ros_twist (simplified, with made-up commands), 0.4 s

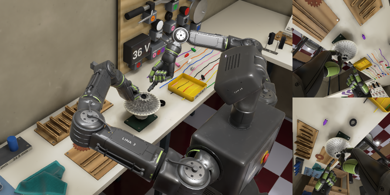R 484 -165 216, 9 98 -20, -15 -19 -97, 0, tips 33 78 95, 29 110 122, 5 41 64, -10 37 59, -22 37 54. L 489 -108 214, -14 -97 -20, 9 -22 97, 0, tips 32 -78 94, 29 -110 121, 5 -40 64, -10 -37 59, -22 -38 55. Base. Camera -211 768 1067, 47 -62 -63, -77 -64 5

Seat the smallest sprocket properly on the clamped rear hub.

right_twist: {linear: {x: 0.007, y: -0.004, z: 0.000}, angular: {x: 0.01, y: 0.01, z: 0.24}}
right_gripper: {position: 0.000}
right_thumb: {thumb_x: 0.000, thumb_y: 0.000, thumb_z: 0.000}
right_index: {index_x: 0.000, index_y: 0.000, index_z: 0.000}
right_middle: {middle_x: 0.000, middle_y: 0.000, middle_z: 0.000}
right_ring: {ring_x: 0.000, ring_y: 0.000, ring_z: 0.000}
right_little: {little_x: 0.000, little_y: 0.000, little_z: 0.000}
left_twist: {linear: {x: -0.007, y: 0.002, z: 0.003}, angular: {x: -0.02, y: 0.00, z: 0.23}}
left_gripper: {position: 0.000}
left_thumb: {thumb_x: 0.000, thumb_y: 0.000, thumb_z: 0.000}
left_index: {index_x: 0.000, index_y: 0.000, index_z: 0.000}
left_middle: {middle_x: 0.000, middle_y: 0.000, middle_z: 0.000}
left_ring: {ring_x: 0.000, ring_y: 0.000, ring_z: 0.000}
left_little: {little_x: 0.000, little_y: 0.000, little_z: 0.000}
cmd_vel: {linear: {x: 0.000, y: 0.000}, angular: {z: 0.000}}
